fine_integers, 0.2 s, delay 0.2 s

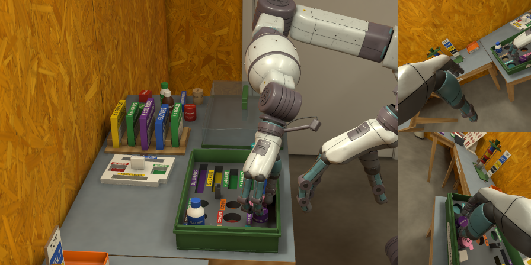R 650 192 72, -1 0 -100, 63 78 -1, 37, tips 21 30 153, 30 86 154, 5 87 154. L 544 500 273, 0 0 -100, -100 0 0, 119, tips 21 14 152, 30 -130 154, 6 -130 154. Base. Camera 848 1505 913, -3 -90 -44, -100 5 -2
65006,19154,7190,-10380,-29527,102,3657,2145,2956,15316,3034,8601,15425,530,8704,15437,54383,49978,27291,22204,-22214,-2,11900,2146,1365,15190,2991,-12960,15360,583,-13011,15448,0,0,0

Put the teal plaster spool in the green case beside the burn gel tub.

64354,12691,12101,-11465,-28534,-201,5096,2143,2228,15315,3035,9333,15426,530,9412,15437,54358,49948,27310,22201,-22222,-5,11900,2146,1365,15190,2991,-12960,15360,583,-13011,15448,-8,-9,1
